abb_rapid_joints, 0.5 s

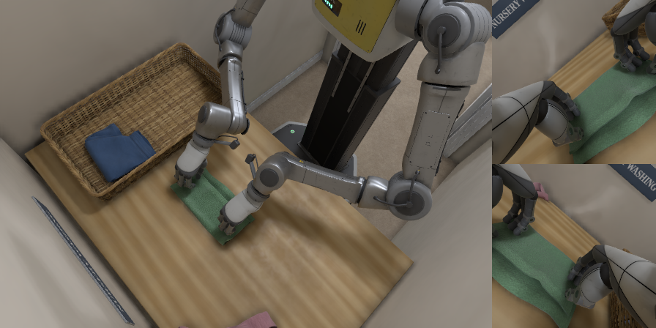R joints 24 14 -54 89 -1 -64 51, 599 -13 28, 2 1 -100, 97 23 2, 15, tips 16 36 134, 25 67 135, 7 67 135, -11 62 131. L joints 22 35 -60 101 0 -67 72, 577 162 29, 3 0 -100, -100 -3 -3, 23, tips 15 -31 134, 25 -69 135, 7 -70 135, -11 -70 132. Torso joints 872. Base. Camera 809 440 1089, -31 -34 -89, -80 60 6
T_ROB_R: MoveAbsJ [24.2,14.2,-53.5,88.6,-1.3,-64.1,51.2], vmax, fine, tool0;
T_ROB_R: g_MoveTo 15.1;
T_ROB_R: Set_thumb [16.1,35.7,133.8];
T_ROB_R: Set_index [25.0,67.2,134.7];
T_ROB_R: Set_middle [6.5,66.8,134.9];
T_ROB_R: Set_ring [-11.4,62.4,131.3];
T_ROB_L: MoveAbsJ [22.4,34.8,-59.5,100.9,-0.3,-66.6,72.4], vmax, fine, tool0;
T_ROB_L: g_MoveTo 22.6;
T_ROB_L: Set_thumb [15.2,-30.5,134.4];
T_ROB_L: Set_index [24.9,-69.0,135.4];
T_ROB_L: Set_middle [6.8,-69.6,135.4];
T_ROB_L: Set_ring [-11.1,-70.0,131.6];
Set_torso [872.3];
Set_base [0.0,0.0,0.0];

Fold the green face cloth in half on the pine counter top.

T_ROB_R: MoveAbsJ [25.1,14.2,-53.3,89.4,-0.2,-65.5,50.4], vmax, fine, tool0;
T_ROB_R: g_MoveTo 21.5;
T_ROB_R: Set_thumb [15.1,31.4,134.8];
T_ROB_R: Set_index [25.0,69.2,135.7];
T_ROB_R: Set_middle [6.5,69.8,135.9];
T_ROB_R: Set_ring [-11.4,70.4,131.3];
T_ROB_L: MoveAbsJ [22.9,35.1,-59.1,101.9,1.1,-67.4,71.9], vmax, fine, tool0;
T_ROB_L: g_MoveTo 21.6;
T_ROB_L: Set_thumb [15.3,-30.8,134.5];
T_ROB_L: Set_index [24.8,-68.9,135.4];
T_ROB_L: Set_middle [6.9,-69.7,135.5];
T_ROB_L: Set_ring [-11.1,-69.6,131.6];
